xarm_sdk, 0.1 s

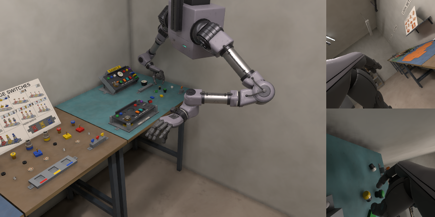R -33 -516 48, 16 54 -83, -86 48 14, 20, tips 15 22 124, 23 71 126, 5 43 74, -11 40 66, -27 38 60. L 378 374 228, 60 22 -77, -72 -26 -64, 96, tips 15 12 123, 26 -105 124, 5 -106 125, -16 -106 122, -40 -102 103. Base. Camera 810 1349 981, -37 -79 -49, -91 42 1
right.set_servo_cartesian([-33.3, -516.2, 48.4, 170.2, 32.7, -124.5])
right.set_gripper_position(176)
right.move_thumb(15.0, 22.3, 124.1)
right.move_index(22.6, 71.1, 125.8)
right.move_middle(5.0, 43.1, 73.7)
right.move_ring(-11.3, 40.5, 65.7)
right.move_little(-27.1, 37.7, 59.6)
left.set_servo_cartesian([378.4, 373.6, 227.6, -140.0, 0.0, -70.2])
left.set_gripper_position(850)
left.move_thumb(15.0, 12.0, 123.1)
left.move_index(25.9, -105.5, 124.4)
left.move_middle(5.0, -106.2, 125.3)
left.move_ring(-16.1, -106.3, 121.7)
left.move_little(-39.7, -102.0, 103.2)
base.move(0.0, 0.0, 0.0)

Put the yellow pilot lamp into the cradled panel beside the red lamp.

right.set_servo_cartesian([-34.2, -515.2, 46.4, 170.2, 32.7, -125.5])
right.set_gripper_position(171)
right.move_thumb(15.0, 21.7, 124.9)
right.move_index(22.6, 70.5, 125.5)
right.move_middle(5.0, 43.5, 73.4)
right.move_ring(-11.5, 40.6, 65.7)
right.move_little(-27.2, 37.8, 59.0)
left.set_servo_cartesian([378.4, 373.4, 227.4, -140.0, -0.1, -70.2])
base.move(0.3, -0.1, 0.0)
